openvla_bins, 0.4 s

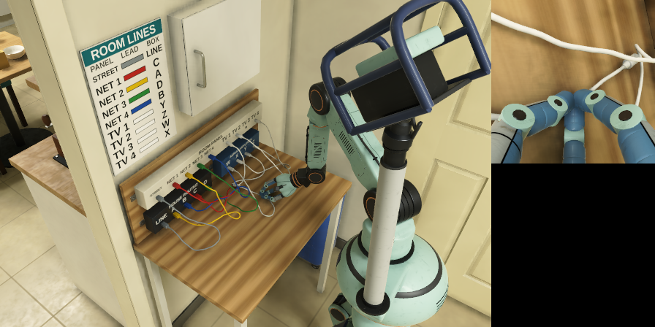R 77 126 1686, -74 39 54, -9 -86 49, 0, tips 0 -6 148, 7 4 149, -6 5 149. Base. Camera 1200, -1 -76 -64

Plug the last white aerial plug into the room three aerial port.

167 147 106 128 128 128 7 128 134 125 121 124 123 135 124 123 128 128 128
